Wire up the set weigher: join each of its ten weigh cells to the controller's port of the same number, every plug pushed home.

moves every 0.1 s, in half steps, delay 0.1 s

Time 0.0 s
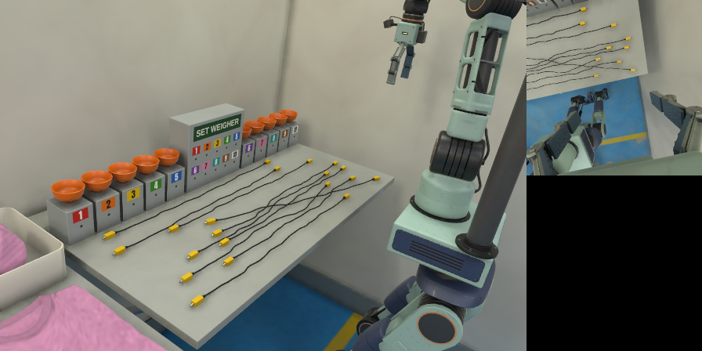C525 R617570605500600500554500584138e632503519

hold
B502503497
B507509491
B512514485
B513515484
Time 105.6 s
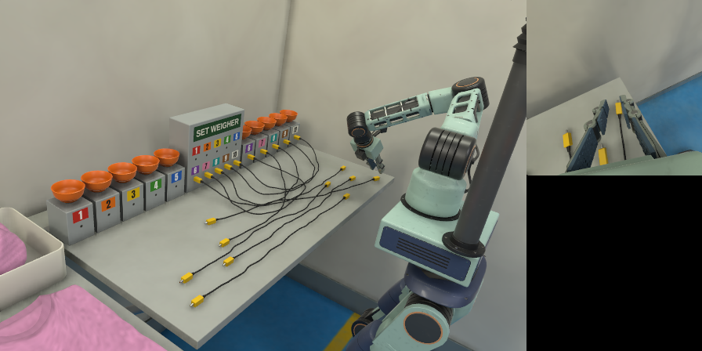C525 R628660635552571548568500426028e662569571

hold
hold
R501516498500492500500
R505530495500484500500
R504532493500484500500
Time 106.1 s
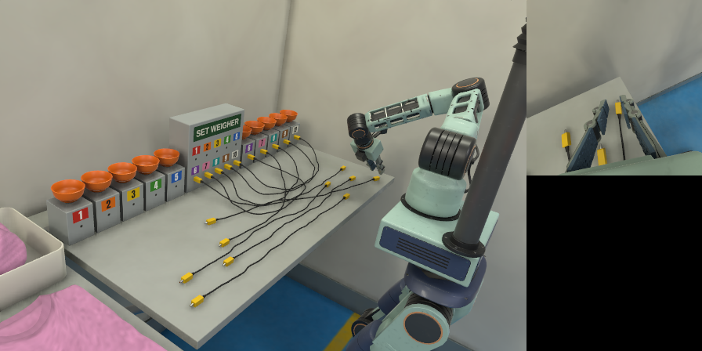C525 R628661634551571549569500428028e663569571

R501522496
R500516498500496500500
R500512500
hold
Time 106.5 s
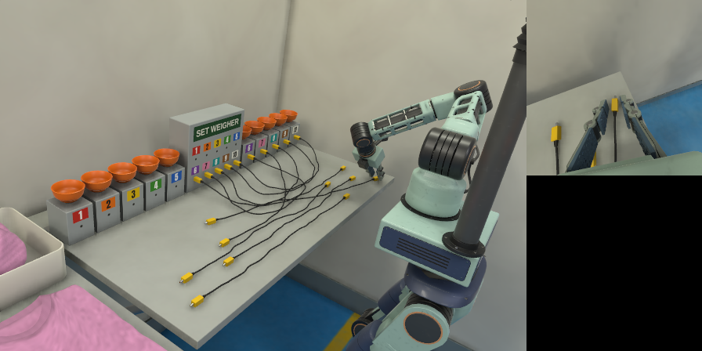C525 R628666634547571553575500434028e665571570

hold
R500500500500500500472
R500500500
hold
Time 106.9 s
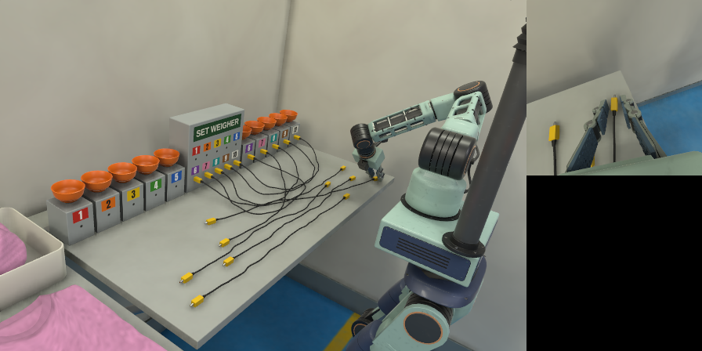C525 R628667633547571553575500434026e665571570

hold
hold
hold
hold
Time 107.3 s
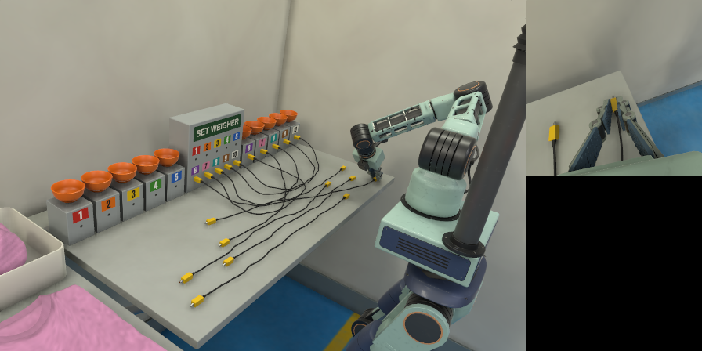C525 R628667633547571553575500434013e665571570

hold
R493486498e503496497
R486470495e496490499
R474456488e490478501
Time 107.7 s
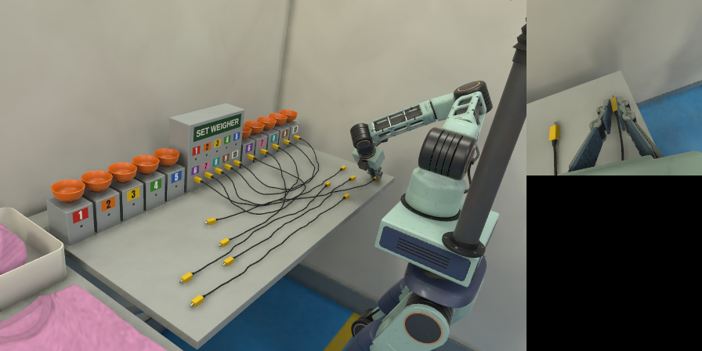C525 R628666633547571553575500434013e665571570

R459446486e482468503
R440442476500492500500e474468505
R424442468500484500500e472462503
R414450462500476498500e469468506
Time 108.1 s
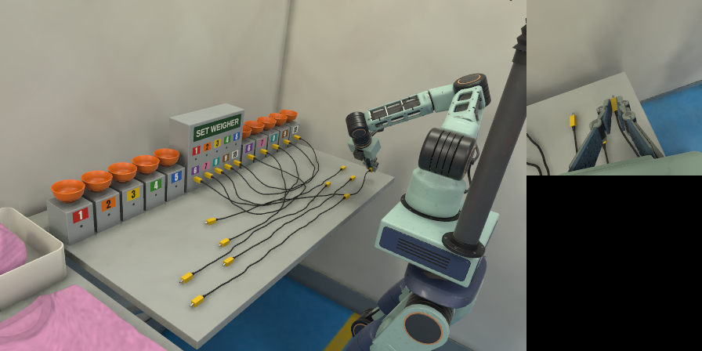C525 R619655630545571554577500436013e662565570

R405458460500470500500e467474507
R405470458500468500500e467480508
R405478458500466500500e463482509
R404484456498464500500e465488509
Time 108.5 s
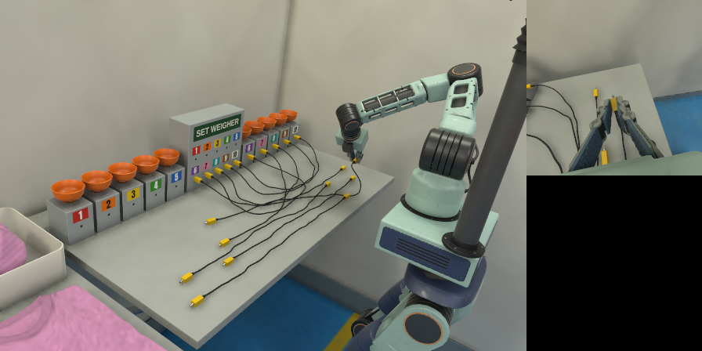C525 R599646621533571563588500453013e655559572

R407486458498462500500e469492508
R410488461500460500500e471494507
R410490463500460502500e473496507
R412494463498462500500e471496507
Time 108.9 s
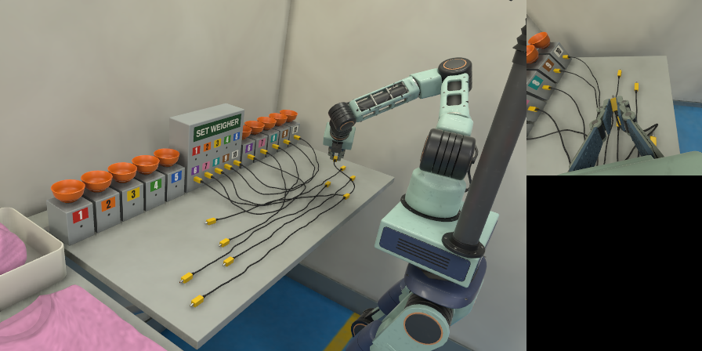C525 R579643612515571569598499480013e647557574

R414496462498462500500e473496507
R417496466500462502500e477498506
R414496464500462502500e477500508
R414496464498462500500e475502506
